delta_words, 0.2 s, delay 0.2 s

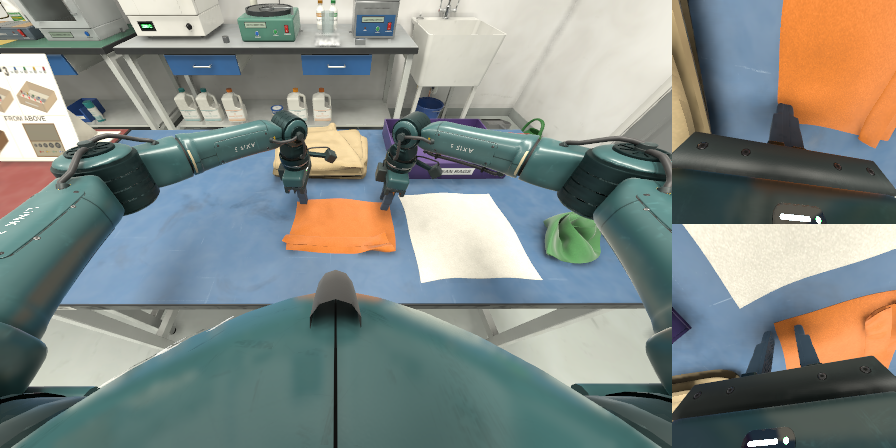R 135 449 439, -10 100 1, -9 0 -100, 30. L -92 453 451, 3 100 0, -10 0 -99, 0. Base. Head 0 52. Camera 467, 0 78 62, 100 0 0

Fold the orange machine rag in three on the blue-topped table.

R down 11 near 1 tipaway 0 L down 2 near 1 tipaway 0 open 3 E499500
